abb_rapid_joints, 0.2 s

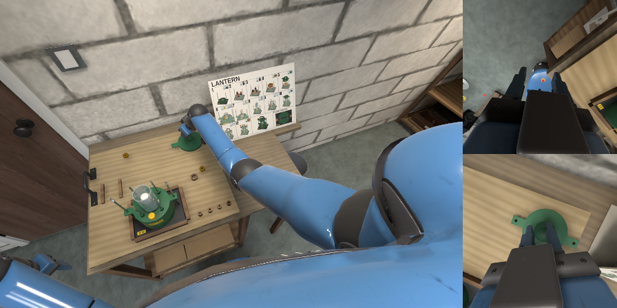R joints -11 39 53 11 -64 -22, 739 -54 84, 43 25 -87, 50 -87 0, 27. L joints 45 -2 117 0 -111 -8, 325 461 83, 6 6 -100, 60 -80 -1, 54. Torso joints 721. Base. Camera 94 -27 815, 52 -20 -83, -36 -93 0
T_ROB_R: MoveAbsJ [-10.8,38.7,52.8,10.5,-63.5,-21.7], vmax, fine, tool0;
T_ROB_R: g_MoveTo 26.5;
T_ROB_L: MoveAbsJ [44.8,-1.6,117.1,-0.2,-110.5,-7.8], vmax, fine, tool0;
T_ROB_L: g_MoveTo 53.7;
Set_torso [721.4];
Set_base [0.0,0.0,0.0];

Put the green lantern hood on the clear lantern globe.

T_ROB_R: MoveAbsJ [-10.8,38.8,52.7,10.5,-63.5,-21.7], vmax, fine, tool0;
Set_base [-0.1,-0.1,0.0];
